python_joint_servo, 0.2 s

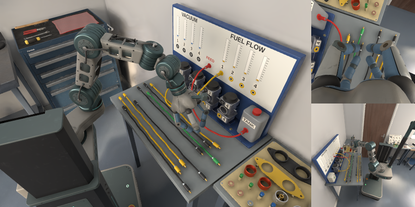R joints 50 67 15 97 17 40 148, -125 -529 170, -39 -29 -87, 7 94 -34, 29, tips 0 -24 158, 24 0 158, 0 24 157, -24 0 158. Torso joints 549. Base. Camera -591 -282 800, 70 -14 -70, -26 -96 -7
arm.servo_j([0.867, 1.172, 0.266, 1.702, 0.294, 0.693, 2.574])
arm.gripper.move(0.029)
arm.move_thumb(0.000, -0.024, 0.158)
arm.move_index(0.024, 0.000, 0.158)
arm.move_middle(0.000, 0.024, 0.157)
arm.move_ring(-0.024, 0.000, 0.158)
torso.move(0.549)
base.move(0.000, 0.000, 0.000)

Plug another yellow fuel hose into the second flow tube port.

arm.servo_j([0.756, 1.180, 0.380, 1.789, 0.500, 0.377, 2.743])
arm.move_ring(-0.023, 0.000, 0.158)
